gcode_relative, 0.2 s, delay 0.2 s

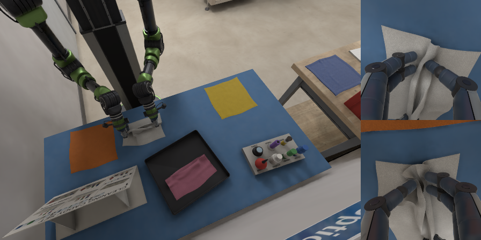R 427 -80 846, 0 -1 -100, -100 7 0, 12, tips 0 -15 146, 12 14 146, -12 14 147. L 428 91 845, 0 0 -100, 100 6 0, 12, tips 0 15 146, 12 -14 147, -12 -14 146. Base. Camera 922 85 1738, -45 15 -88, 36 93 -3

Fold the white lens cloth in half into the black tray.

T1 G91 G1 X-0.8 Y-0.4 Z0.9 A0.0 B0.0 C0.0 S23.2
T1 M100 (thumb) 0.0 -2.6 0.0
T1 M100 (index) 0.0 2.0 0.1
T1 M100 (middle) 0.0 2.1 0.1
T2 G91 G1 X-0.9 Y-0.5 Z1.0 A0.0 B0.0 C0.0 S23.3
T2 M100 (thumb) 0.0 2.5 -0.1
T2 M100 (index) 0.0 -2.0 0.0
T2 M100 (middle) 0.0 -2.0 0.1
